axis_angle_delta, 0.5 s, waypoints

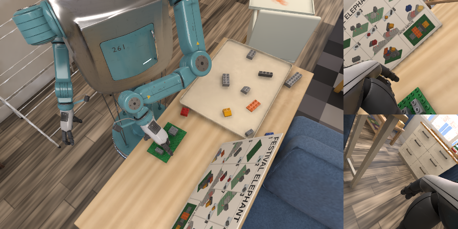R 90 -347 695, 0 0 -100, 77 -64 0, 96, tips 15 -12 123, 21 106 124, 4 106 125. L 420 -63 855, 0 -2 -100, -89 -46 1, 71, tips 15 12 123, 15 -105 124, 6 -43 74. Base. Camera 754 -171 1658, -46 24 -86, 50 87 -3

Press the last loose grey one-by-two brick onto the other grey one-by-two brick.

right position: 0.0 0.0 0.0; thumb: 0.0 0.0 0.0; index: 0.0 0.0 0.0; middle: 0.0 0.0 0.0
left position: 2.9 5.0 2.6; rotation: 0.10 0.03 -0.99 11.8; gripper: 4.7; thumb: 0.0 -1.5 0.0; index: -0.1 1.9 -0.5; middle: 0.0 0.0 0.0
base: 0.0 0.0 0.0
